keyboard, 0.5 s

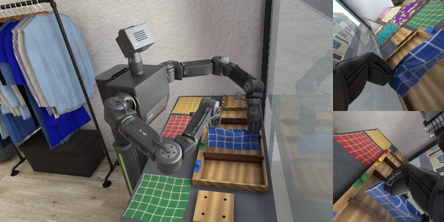R 120 665 949, 0 100 0, 27 0 96, 1, tips 13 37 102, 17 49 104, 3 52 104, -10 48 102, -24 49 92. L 297 674 901, 0 100 0, 27 0 96, 1, tips 13 -35 103, 17 -48 105, 3 -49 104, -11 -45 103, -24 -46 92. Base. Camera 844, -7 49 87, 99 15 0

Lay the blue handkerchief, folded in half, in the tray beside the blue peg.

R> a5 f22 s21 i1 x1 L> a5 f21 s21 i1 l1 x1
